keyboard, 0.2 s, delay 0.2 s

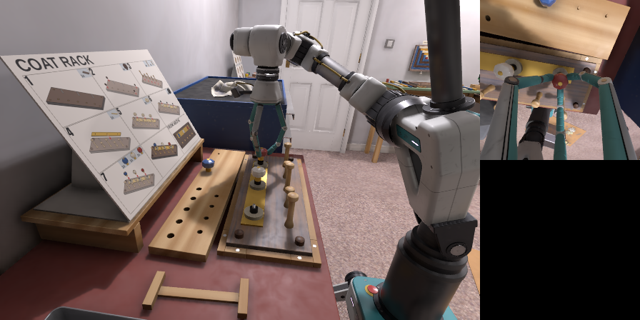R 74 289 686, 0 100 0, 46 0 89, 28, tips 0 -21 199, 19 11 199, -16 10 199. Base. Camera 362, 1 42 91, 100 -3 0

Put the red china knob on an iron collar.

> e22 x15
